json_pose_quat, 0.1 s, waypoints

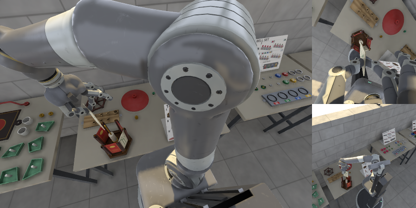R 379 309 1240, 6 -11 -99, 49 -86 13, 0, tips 0 -10 175, 30 94 176, 0 9 177, -30 95 176. Base. Camera 9 133 1681, 55 -19 -81, -33 -95 0
{"arm": {"position": [0.379, 0.309, 1.240], "rotation": [0.061, 0.965, 0.256, 0.014], "gripper": 0.000, "thumb": [0.000, -0.010, 0.175], "index": [0.030, 0.094, 0.176], "middle": [0.000, 0.009, 0.177], "ring": [-0.030, 0.095, 0.176]}, "base": [0.000, 0.000, 0.000]}

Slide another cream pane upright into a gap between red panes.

{"arm": {"position": [0.359, 0.359, 1.196], "rotation": [0.058, 0.965, 0.255, 0.016], "thumb": [0.000, 0.013, 0.162], "middle": [0.000, -0.026, 0.156], "ring": [-0.030, 0.094, 0.176]}, "base": [0.000, 0.000, 0.001]}
